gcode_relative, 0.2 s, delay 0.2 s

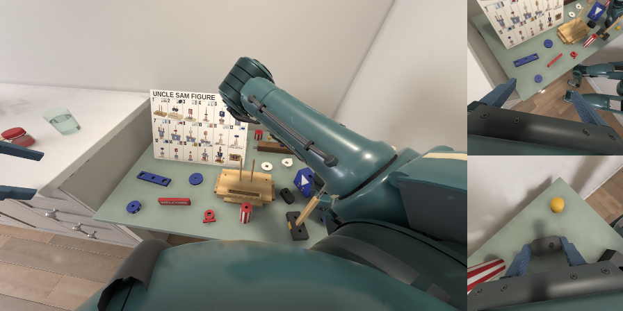R 166 -425 25, -39 -19 -90, -44 90 0, 59. L 461 247 284, 9 -56 -82, -99 -17 0, 110. Base. Head -26 45. Camera 102 -36 532, 63 -31 -71, -44 -90 0

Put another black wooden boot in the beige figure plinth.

T1 G91 G1 X0.0 Y0.0 Z4.4 A0.0 B0.0 C0.0 S46.2
